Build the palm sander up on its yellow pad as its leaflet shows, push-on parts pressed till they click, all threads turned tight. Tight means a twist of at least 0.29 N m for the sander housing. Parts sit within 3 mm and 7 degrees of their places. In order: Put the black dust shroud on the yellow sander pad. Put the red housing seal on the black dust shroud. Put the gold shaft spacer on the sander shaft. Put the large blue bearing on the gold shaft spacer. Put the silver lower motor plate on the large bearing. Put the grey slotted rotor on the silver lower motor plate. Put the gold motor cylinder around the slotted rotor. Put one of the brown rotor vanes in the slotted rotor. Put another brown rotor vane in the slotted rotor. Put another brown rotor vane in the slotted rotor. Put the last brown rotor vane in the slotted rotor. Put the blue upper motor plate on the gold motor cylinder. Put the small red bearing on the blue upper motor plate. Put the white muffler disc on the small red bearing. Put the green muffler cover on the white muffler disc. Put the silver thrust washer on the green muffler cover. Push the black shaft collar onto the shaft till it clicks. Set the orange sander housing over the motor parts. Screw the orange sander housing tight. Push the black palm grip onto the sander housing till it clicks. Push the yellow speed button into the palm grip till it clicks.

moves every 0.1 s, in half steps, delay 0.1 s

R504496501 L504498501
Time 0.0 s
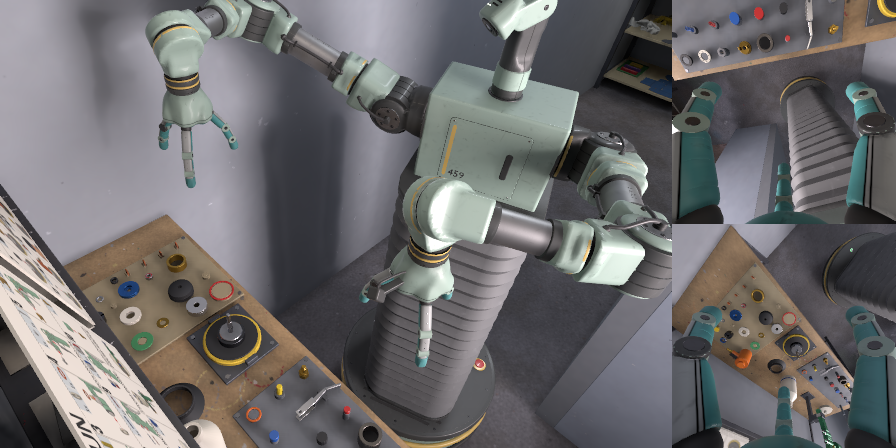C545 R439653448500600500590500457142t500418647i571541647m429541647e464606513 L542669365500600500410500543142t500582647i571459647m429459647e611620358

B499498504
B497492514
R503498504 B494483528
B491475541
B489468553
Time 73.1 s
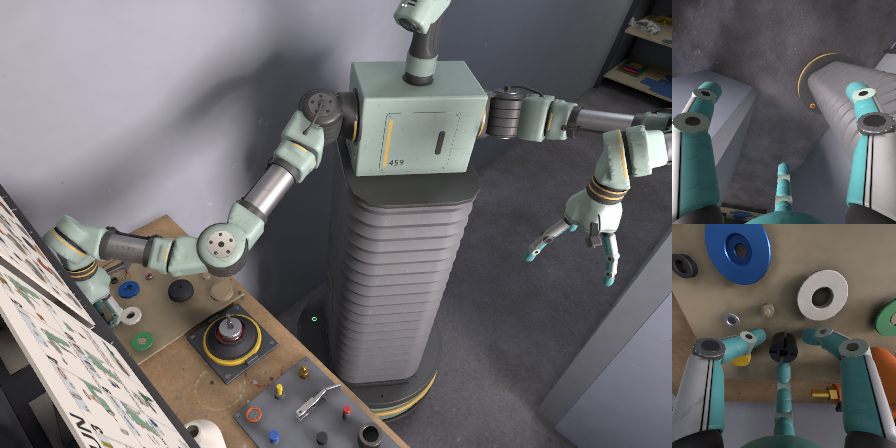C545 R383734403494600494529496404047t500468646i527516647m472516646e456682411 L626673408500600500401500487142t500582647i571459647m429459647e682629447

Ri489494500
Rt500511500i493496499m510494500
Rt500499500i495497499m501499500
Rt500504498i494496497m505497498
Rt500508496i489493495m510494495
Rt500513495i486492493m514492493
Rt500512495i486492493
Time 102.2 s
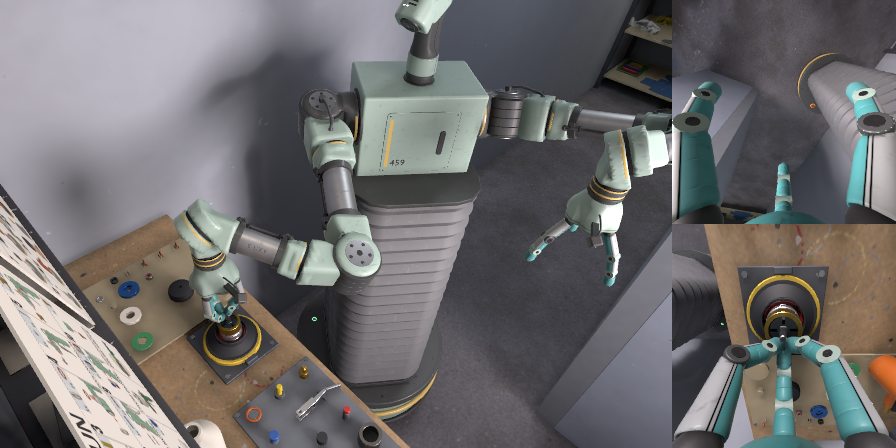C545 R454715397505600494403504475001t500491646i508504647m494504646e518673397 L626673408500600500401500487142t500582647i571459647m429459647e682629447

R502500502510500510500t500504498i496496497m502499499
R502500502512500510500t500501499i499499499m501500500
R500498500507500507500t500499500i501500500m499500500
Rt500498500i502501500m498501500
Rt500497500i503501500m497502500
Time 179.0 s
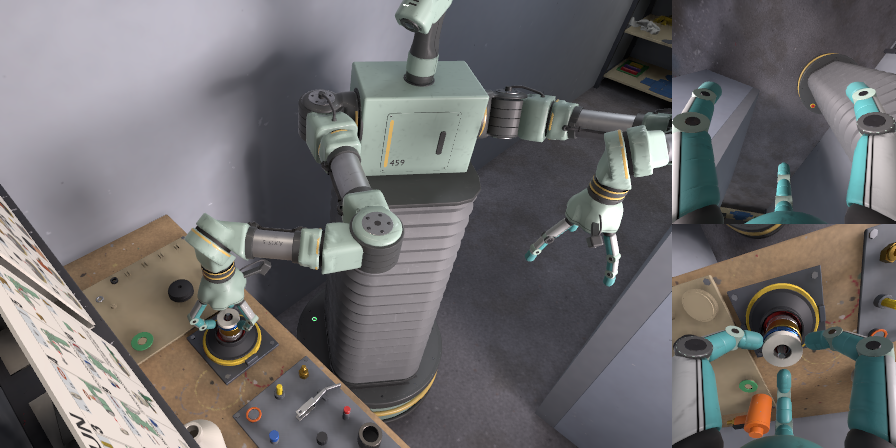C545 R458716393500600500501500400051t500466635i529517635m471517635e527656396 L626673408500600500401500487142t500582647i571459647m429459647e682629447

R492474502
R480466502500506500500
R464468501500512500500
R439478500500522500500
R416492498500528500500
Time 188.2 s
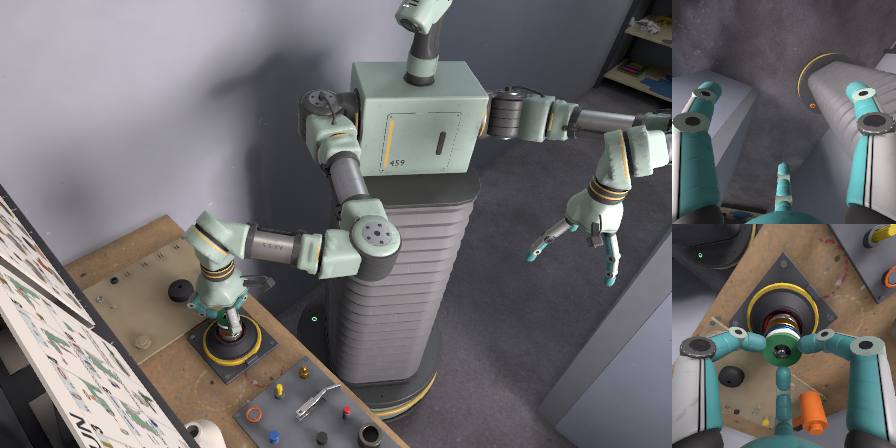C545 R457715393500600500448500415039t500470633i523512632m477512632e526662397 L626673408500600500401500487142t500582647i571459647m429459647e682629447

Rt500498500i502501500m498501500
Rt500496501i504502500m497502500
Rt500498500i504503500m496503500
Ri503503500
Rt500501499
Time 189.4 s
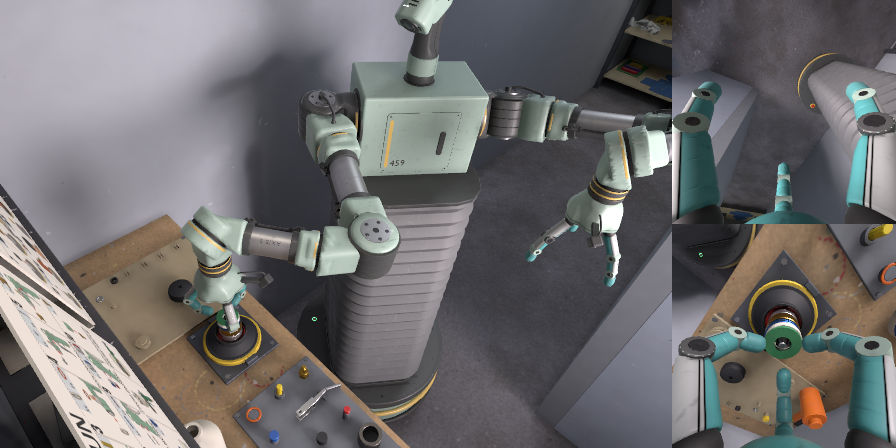C545 R454711394500600500447500415039t500474633i524514632m475514632e521658395 L626673408500600500401500487142t500582647i571459647m429459647e682629447

R374506543498510500500i496498500m504498500
R366514546498510502500t500501500i496498500m504498500
R365516548498510502500t500499499i499499499m501499499
R365516548498510502500t500502499i496498498m504498498
R365516548498510502500t500499500i499499500m501499500
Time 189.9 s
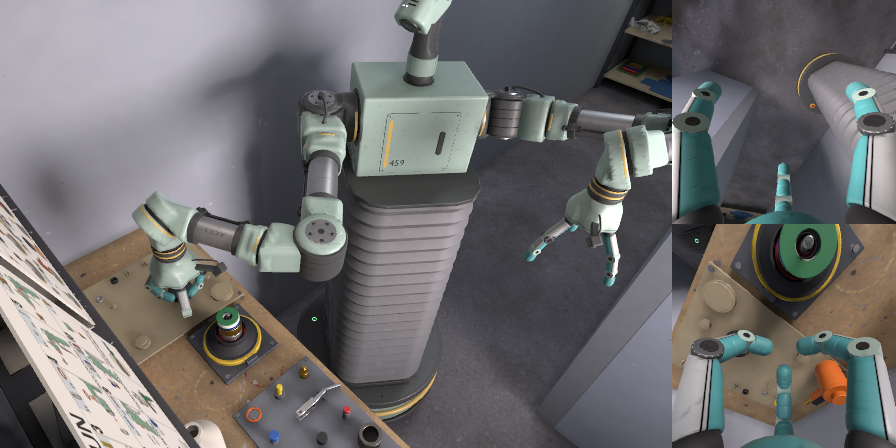C545 R428713402499600499442499419030t500477632i520512632m480512632e494659393 L626673408500600500401500487142t500582647i571459647m429459647e682629447

R365514548496510503500t500501499i496498499m504498499
R365516548497510505500t500500501i500500501m500500501
R367516548497512505500t500501500i499499500m501499500e372522543
R367516548496512503500t500500501i502501501m499501501e377518550
R369518548496512503500
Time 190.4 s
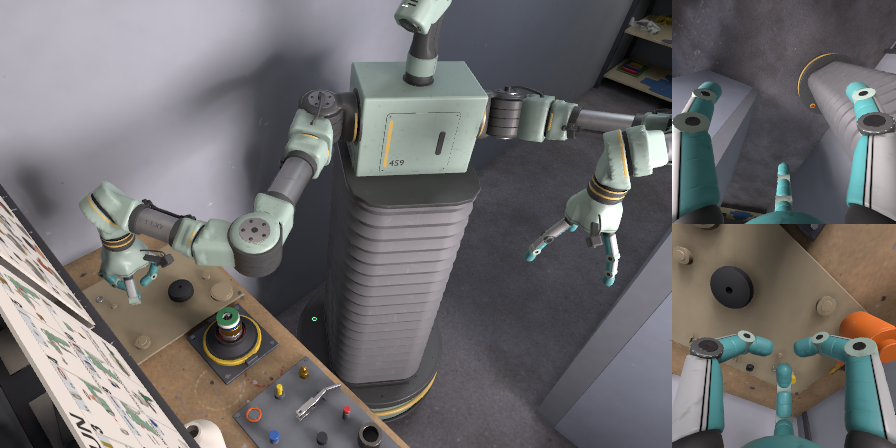C545 R400717411498600498436497423026t500478632i518510632m482510632e467663400 L626673408500600500401500487142t500582647i571459647m429459647e682629447

R373522547496512503500i501501501
R397534538
R430544528
R462544515
R485534507
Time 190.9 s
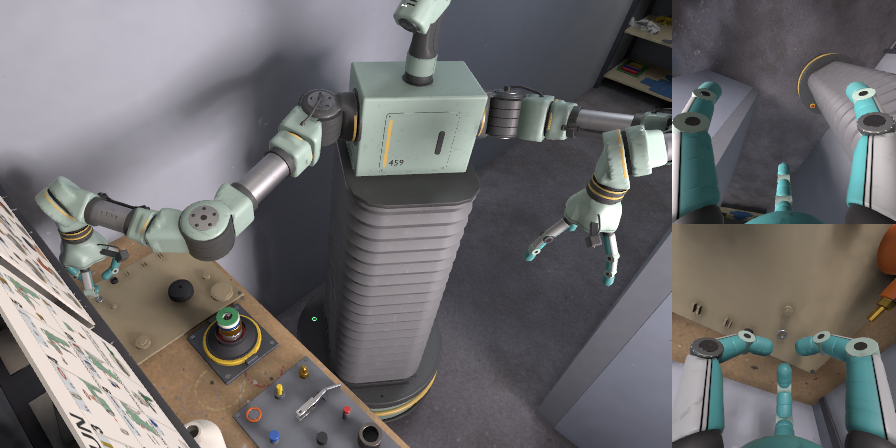C545 R379724419497600496431496427028t500478632i519511633m481511632e449669411 L625673408500600500401500487142t500582647i571459647m429459647e682629447

R496518503
R500508502
hold
hold
hold
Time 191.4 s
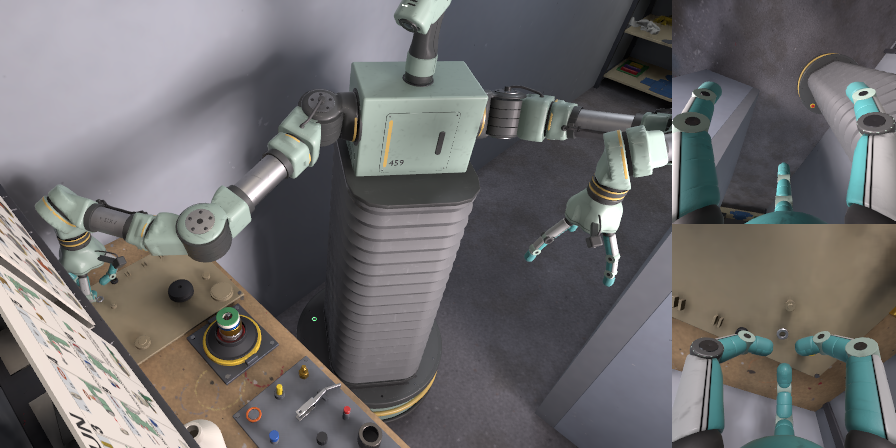C545 R377728419497600496431495428028t500478632i519511633m481511632e448671413 L626673408500600500401500487142t500582647i571459647m429459647e682629447

hold
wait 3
R505496503
R507494503
hold
hold
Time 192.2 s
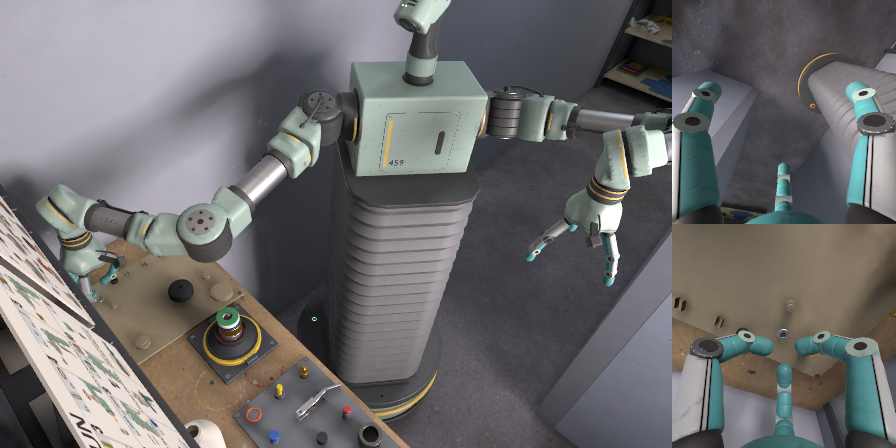C545 R378728419497600496431495428028t500478632i519511633m481511632e449671412 L625673408500600500401500487142t500582647i571459647m429459647e682629447

R502496502
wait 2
R500510502500500502500
R498526502
R500542502500500500500
R500548502504500497500
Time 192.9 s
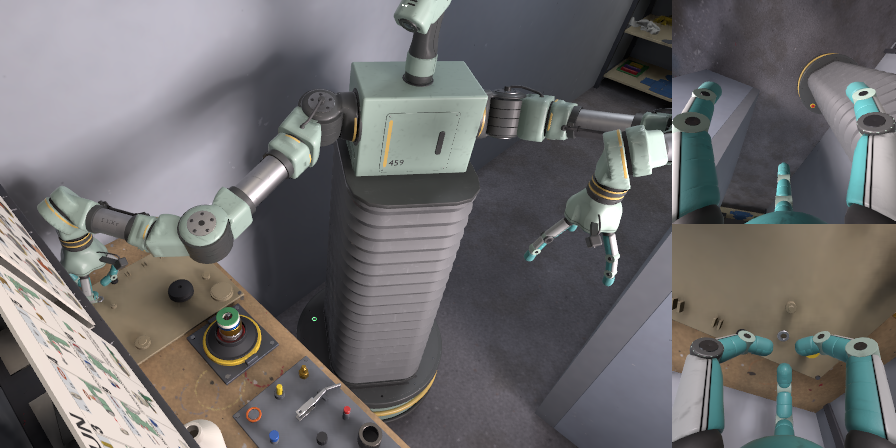C545 R378730419496600496431495428028t500478632i519511633m481511632e449674413 L626673408500600500401500487142t500582647i571459647m429459647e682629447

R500542502505500495500
R500532502507500493500
R500518502
hold
hold
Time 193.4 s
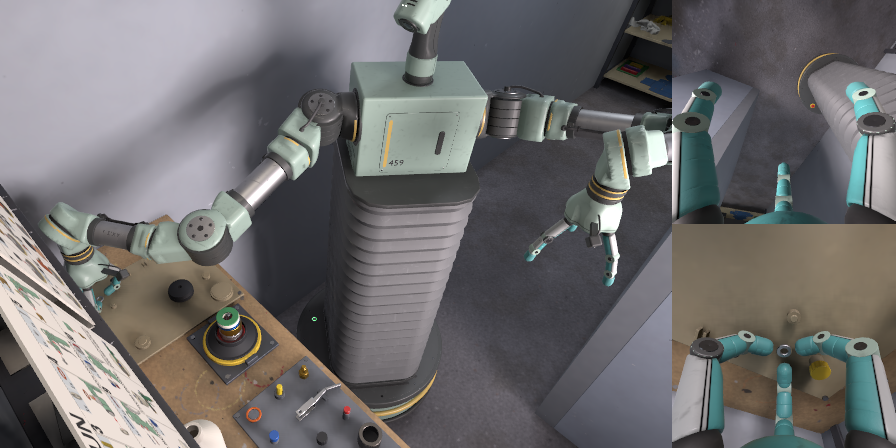C545 R377738419500600500431500427028t500478632i519511633m481511632e447678416 L625673408500600500401500487142t500582647i571459647m429459647e682629447

Rt500504500i496498500m503498500
Rt500505500i496497500m504497500
Rt500505500i496497500
Rt500504500i496497500m504497500
Rt500503500i496498500m504498500
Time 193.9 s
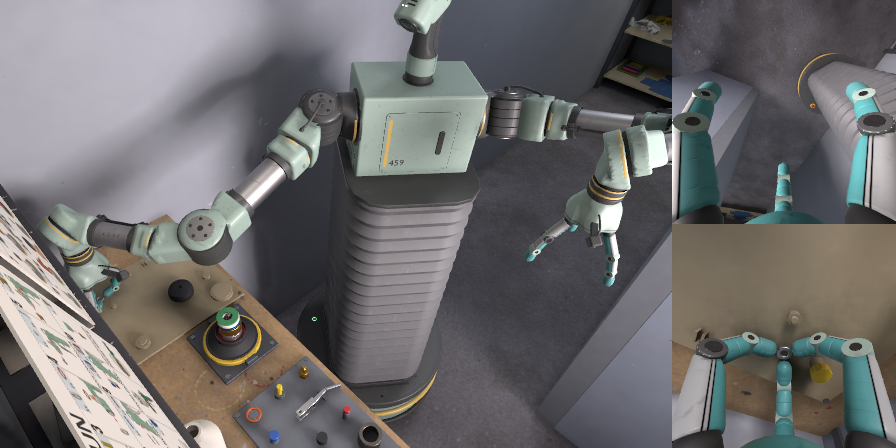C545 R377738419500600500431500427018t500483632i515509632m485509632e447678416 L626673408500600500401500487142t500582647i571459647m429459647e682629447

Rt500503500i496498500m504498500
Rt500504500i496498500m504498500
Rt500504500i496498500m504498500
Rt500500499i499499499m501499499
Rt500502498i496498497m504498497
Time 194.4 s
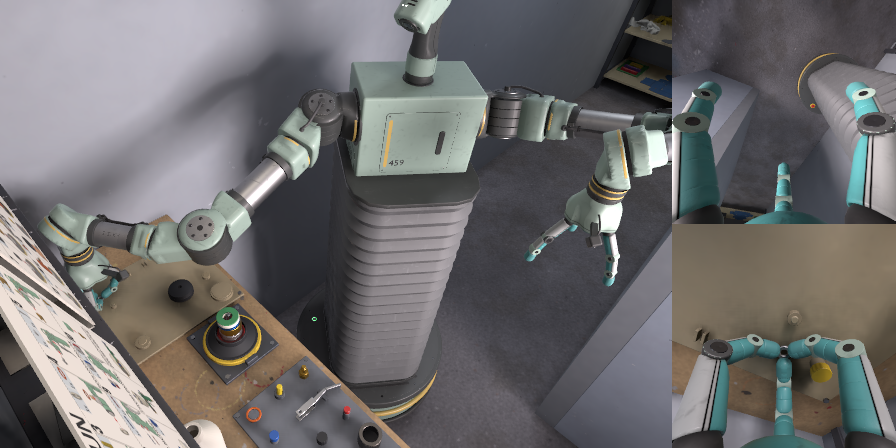C545 R377738419500600500431500427011t500487633i512507634m488507633e447678416 L626673408500600500401500487142t500582647i571459647m429459647e682629447

Rt500502497i495497496m505497496
hold
Rt500503498
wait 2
R502486502497500505500
R508472500491500508500
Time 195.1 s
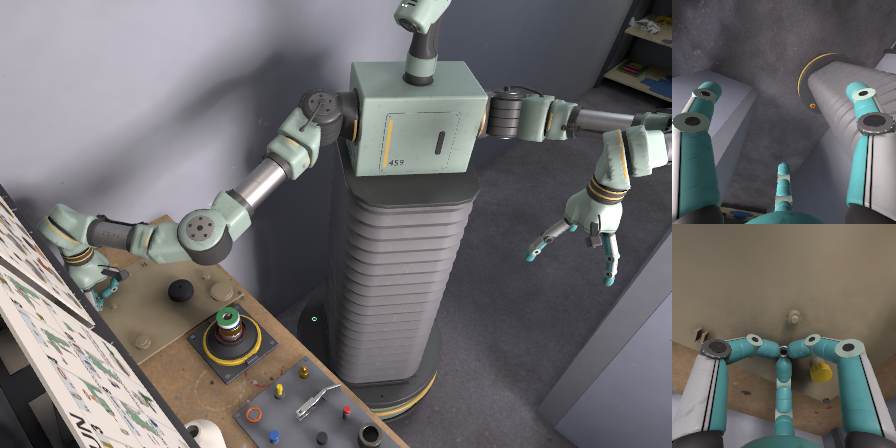C545 R377738419500600500431499427011t500486632i512506633m488507633e447678416 L625673408500600500401500487142t500582647i571459647m429459647e682629447

R533456492
R564446484
R594444472500500502500
R616448466502500500500
R627452461
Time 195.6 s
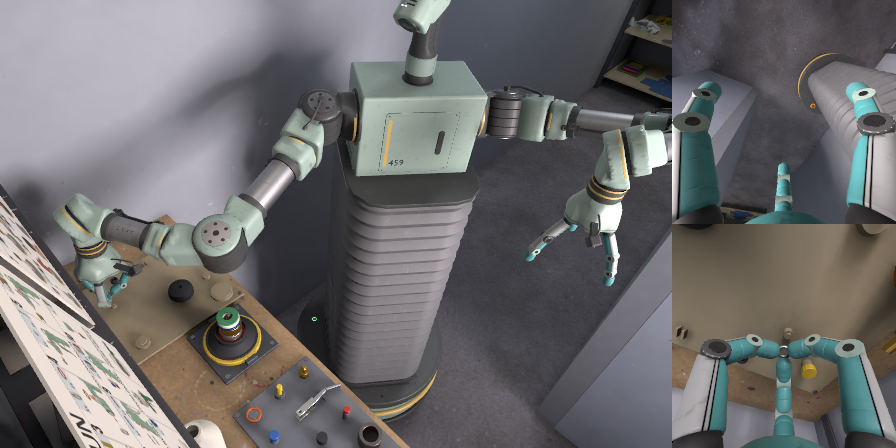C545 R390729415496600496431495428011t500486632i512506633m488507633e461673405 L626673408500600500401500487142t500582647i571459647m429459647e682629447

R631452463504500497500
R631452463
R631452461e626458457
R633454460501500496500
R633454460
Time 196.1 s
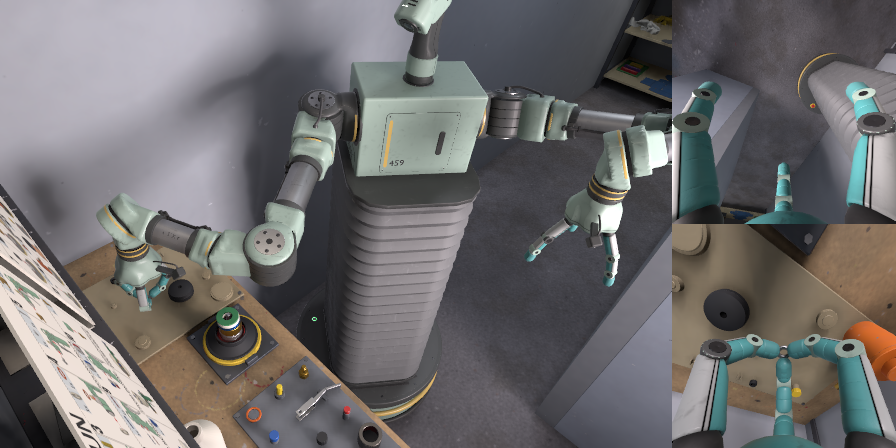C545 R417720407497600497431496427011t500486632i512506633m488507633e486665395 L626673408500600500401500487142t500582647i571459647m429459647e682629447

R633454460503500495500
R631454461
R631454461
R629456463504500497500
R621462464
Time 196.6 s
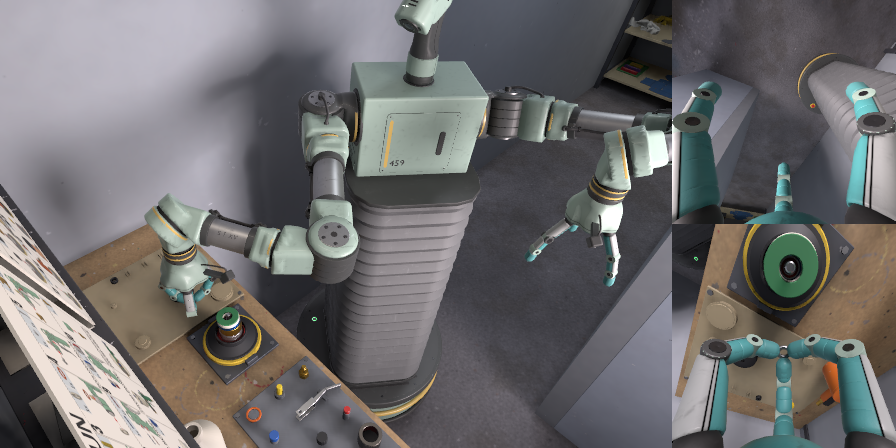C545 R444711398498600499431498427011t500486632i512506633m488507633e513659394 L626673408500600500401500487142t500582647i571459647m429459647e682629447

R606472469e601478519
R572494480e570498517
R537512491
R512516498500500498500
hold
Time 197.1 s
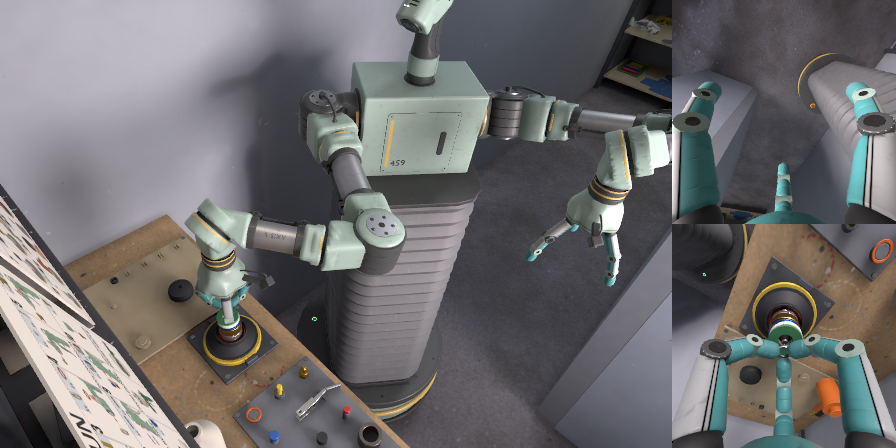C545 R458710394499600500431499427011t500486632i512506633m488507633e527658397 L626673408500600500401500487142t500582647i571459647m429459647e682629447

hold
R498500500500500498500
hold
hold
R498504502
R496512501
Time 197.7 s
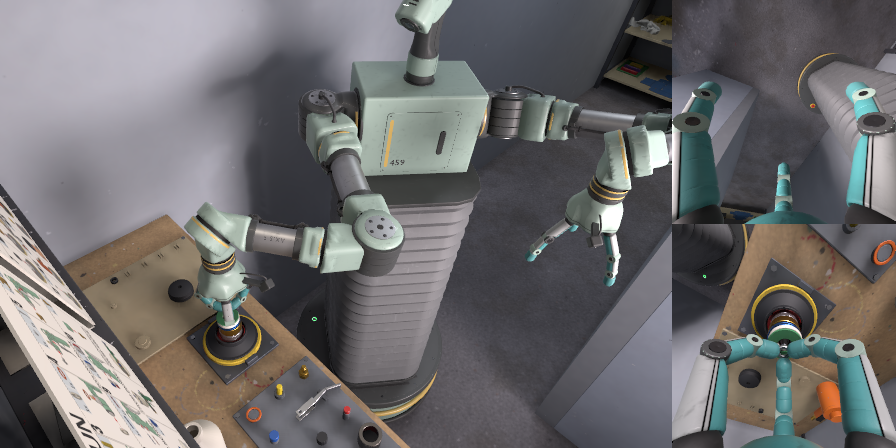C545 R458711394500600500431500427011t500486632i512506633m488507633e527658397 L626673408500600500401500487142t500582647i571459647m429459647e682629447

R496518503
R496518501
R498514502
hold
hold
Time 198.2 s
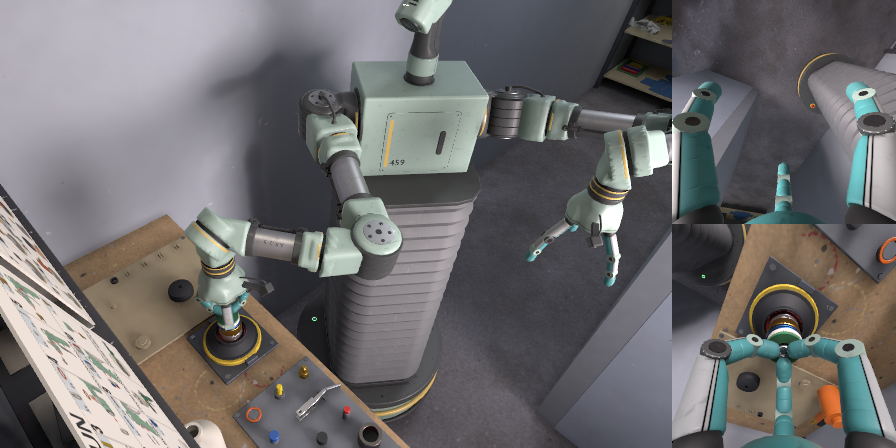C545 R458714394500600500431500427011t500486632i512506633m488507633e527661397 L626673408500600500401500487142t500582647i571459647m429459647e682629447

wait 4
R496498503
hold
R494500501
R496500501
hold
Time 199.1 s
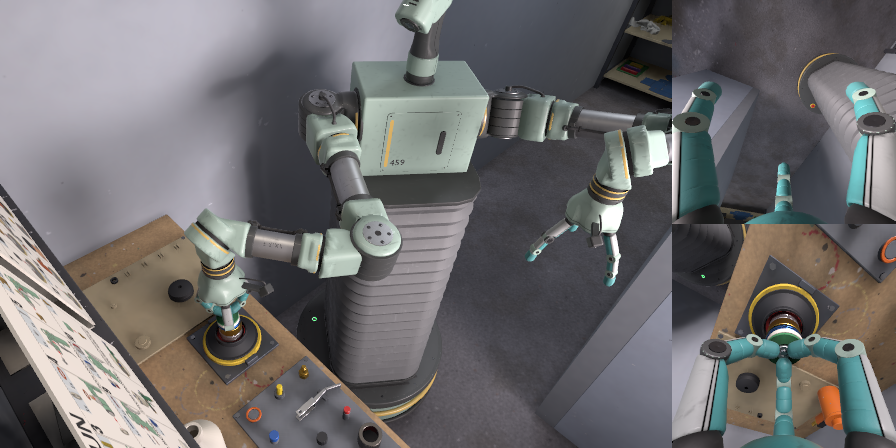C545 R457714394500600500431500427011t500486633i512506633m488506633e526662397 L626673408500600500401500487142t500582647i571459647m429459647e682629447

hold
Rt500502499i496499498m503498498
Rt500501499i499500499m501499499
Rt500499500i501500500m499500500
Rt500498500i502501500m498501500
Rt500496500i504502500m496502500
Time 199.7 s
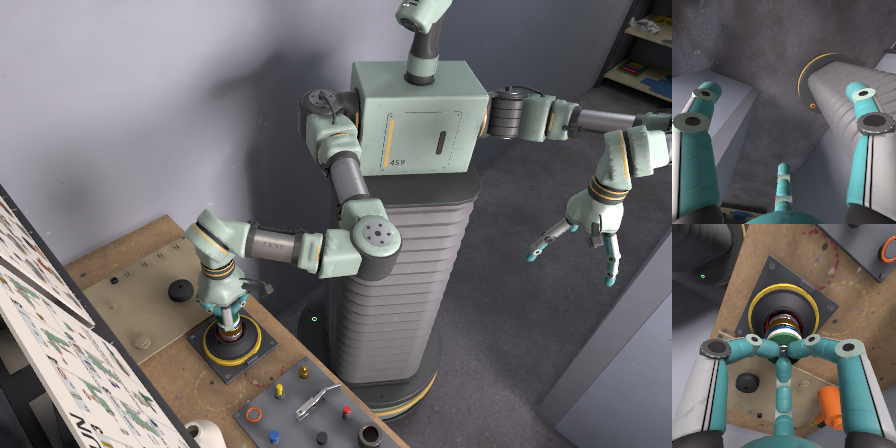C545 R457714394500600500431500427012t500485633i512506633m488506632e526662397 L626673408500600500401500487142t500582647i571459647m429459647e682629447

Rt500496500m496503500
Rt500498500i503502500
hold
Ri501501500
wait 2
R497484505
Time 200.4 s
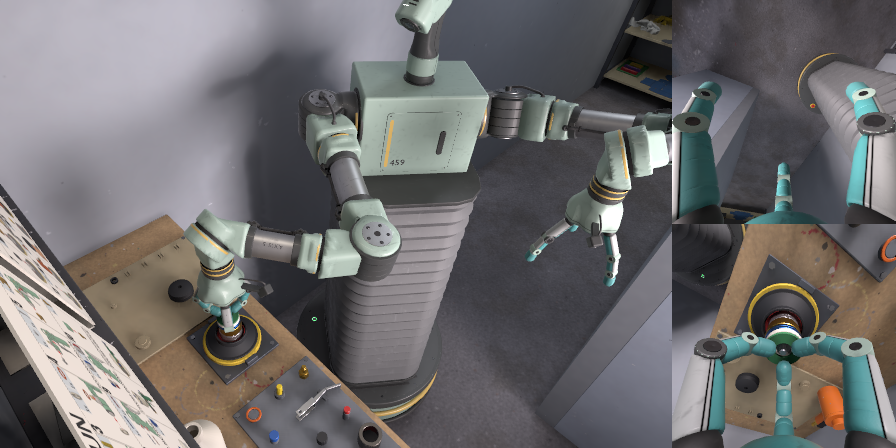C545 R457715394500600500431500427021t500481633i516509633m484509632e526662397 L626673408500600500401500487142t500582647i571459647m429459647e682629447

R493472505t500497500i502502500m497502500
R480466512500496500500
R465474521500490500500
R445490531500482500500
R424504541500474500500
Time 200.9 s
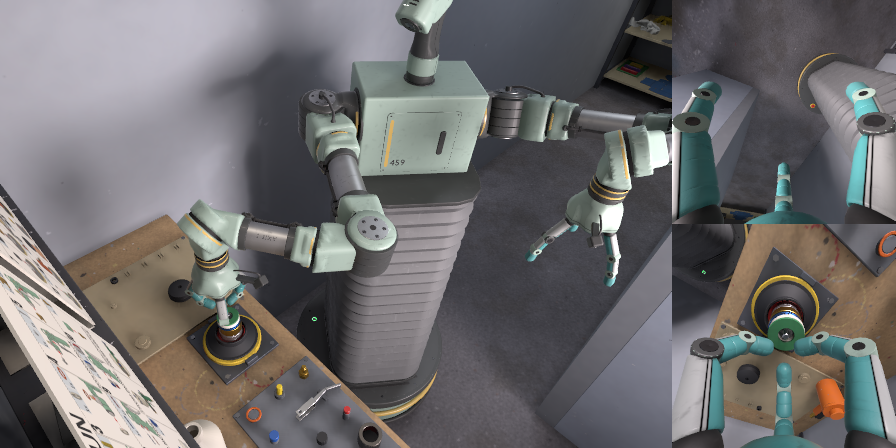C545 R453710396500600500435500424027t500478633i518511633m481511633e522657395 L626673408500600500401500487142t500582647i571459647m429459647e682629447

R406516551500468500500
R391522558500464500500e388494487
R383526561500462500500
R380526564500460500500
R380526564500460502500
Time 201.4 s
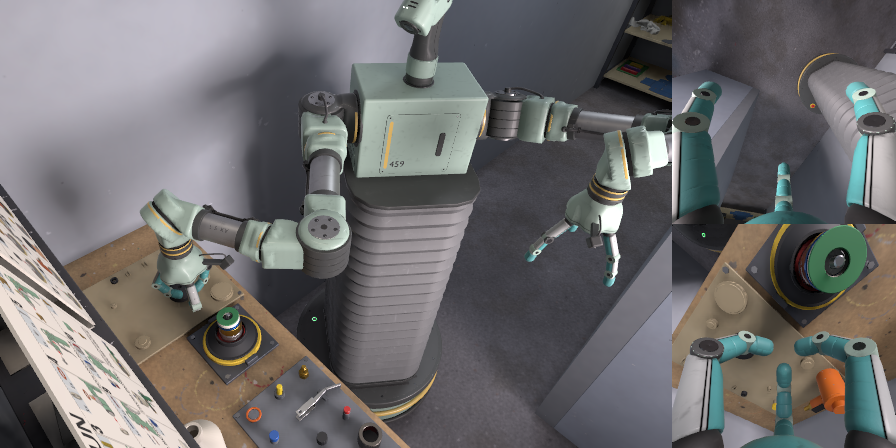C545 R431715407501600500455500411027t500478633i518511633m481511633e499655393 L626673408500600500401500487142t500582647i571459647m429459647e682629447

R380526566500460502500
R380526566498460502500
R380526566500460500500
R380526564500460500500
R380526566500460500500
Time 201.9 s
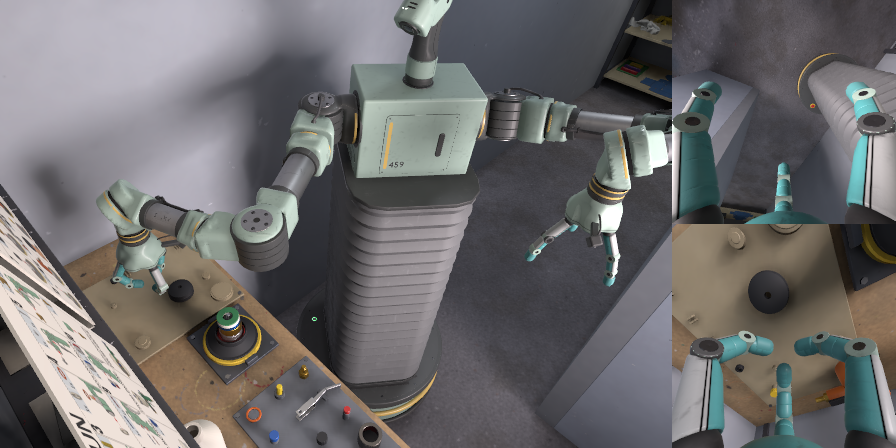C545 R407721419501600500482500402027t500478633i518511633m481511633e472657397 L626673408500600500401500487142t500582647i571459647m429459647e682629447

R382524563498462502500
R388524562498464502500
R406518553498470502500
R429514542500476502500
R452508527500482502500
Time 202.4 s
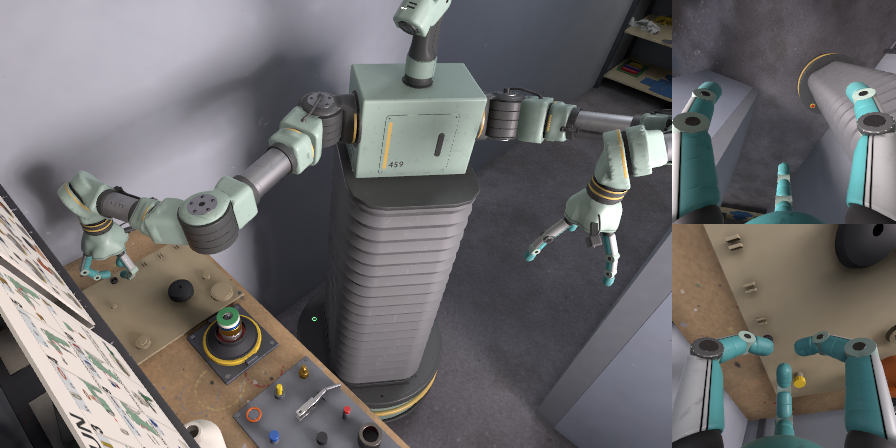C545 R385726431501600500506500400027t500478633i518511633m481511633e450659408 L625673408500600500401500487142t500582647i571459647m429459647e682629447

R473504517
R486500511
R493498505
R497498505498498500500
hold
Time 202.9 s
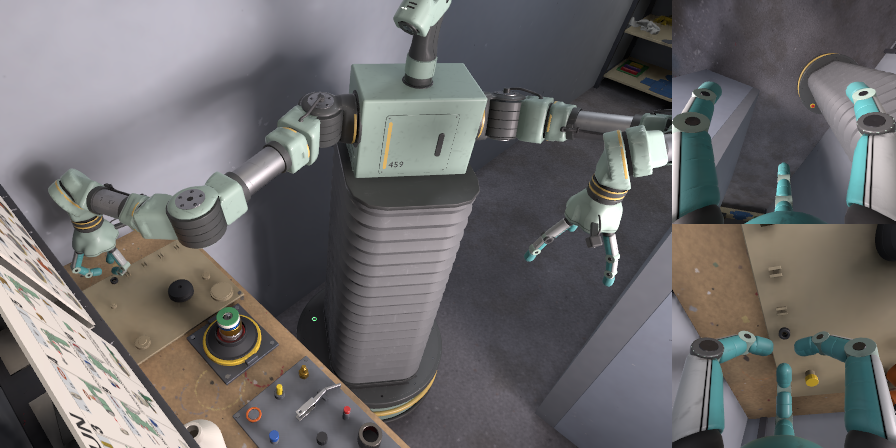C545 R381727433500600500511500401027t500478633i518511633m481511633e447660411 L626673408500600500401500487142t500582647i571459647m429459647e682629447

hold
R502496502
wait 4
R504496501
hold
hold
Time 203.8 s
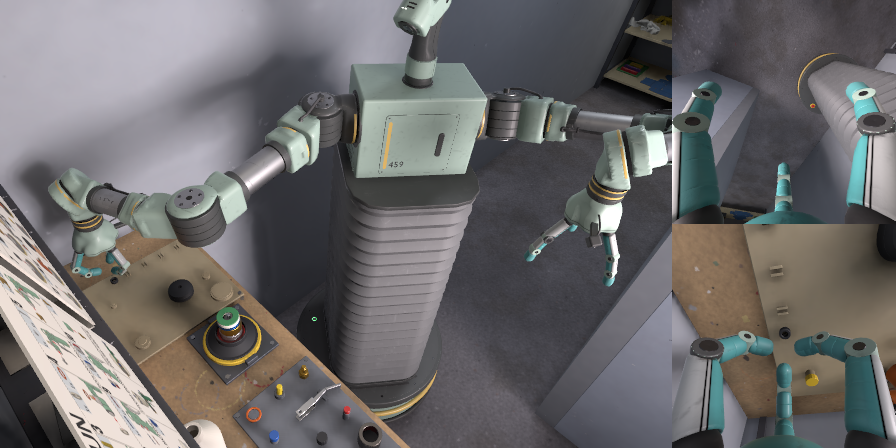C545 R381727433500600500512500401027t500478633i518511633m481511633e447659411 L625673408500600500401500487142t500582647i571459647m429459647e682629447

R503496504
hold
hold
R503508504
R503520504
R502538502
